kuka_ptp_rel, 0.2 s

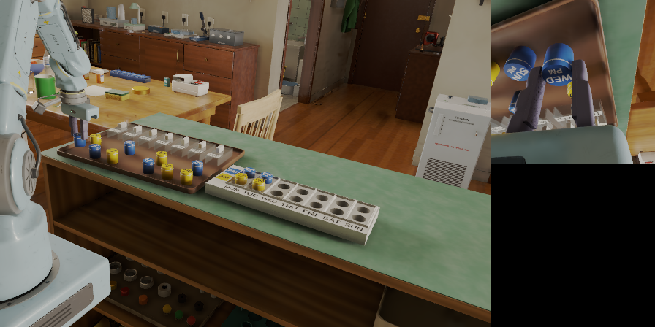R joints -41 45 -7 91 -6 51 20, 514 336 62, 0 0 -100, 5 100 0, 29. Torso joints 486. Base. Camera -247 -546 469, 83 39 -39, 45 -89 8

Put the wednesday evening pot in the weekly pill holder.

PTP_REL {A1 2.87, A2 -3.78, A3 0.02, A4 2.56, A5 -1.07, A6 1.32, A7 -3.47}
GRIP(25.1)
